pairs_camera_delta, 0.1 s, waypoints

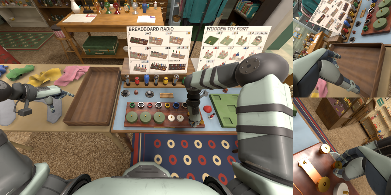R 254 135 627, -1 60 80, 12 80 -59, 18, tips 12 24 104, 20 55 105, 5 54 105, -8 36 47. L -380 23 507, 0 59 81, -52 69 -51, 61, tips 12 11 103, 13 -89 104, 5 -36 62, -9 -34 55. Base. Camera 1397, 0 -59 -80

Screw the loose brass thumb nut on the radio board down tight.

R: position x=+0 y=+0 z=+0 rotation rx=+0.0 ry=-1.1 rz=-2.3 grip=+1 thumb thumb_x=+0 thumb_y=-1 thumb_z=+0 index index_x=+0 index_y=+1 index_z=+0 middle middle_x=+0 middle_y=+1 middle_z=+0 ring ring_x=+0 ring_y=+0 ring_z=+0 | L: position x=+0 y=+0 z=+0 rotation rx=+0.0 ry=+0.5 rz=+0.3 grip=+1 thumb thumb_x=+0 thumb_y=+0 thumb_z=+0 index index_x=+0 index_y=-1 index_z=+0 middle middle_x=+0 middle_y=+0 middle_z=+0 ring ring_x=+0 ring_y=+0 ring_z=+0 | base forward=+0 left=+0 turn_left=+0.0
